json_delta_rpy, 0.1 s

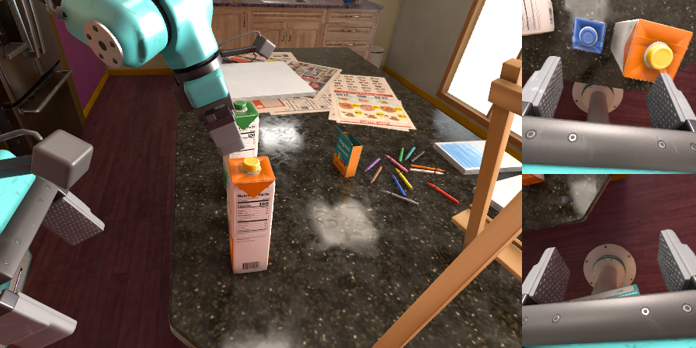R 407 -228 271, 46 -7 -88, -15 -99 0, 94. L 610 -2 265, 34 -5 -94, -12 -99 1, 89. Camera 504 -441 512, 29 75 -60, 94 -33 5

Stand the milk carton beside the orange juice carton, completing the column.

{"left": {"position": {"x": 7.3, "y": 20.9, "z": -0.2}, "rotation": {"roll": 0.4, "pitch": 2.4, "yaw": 0.9}}}
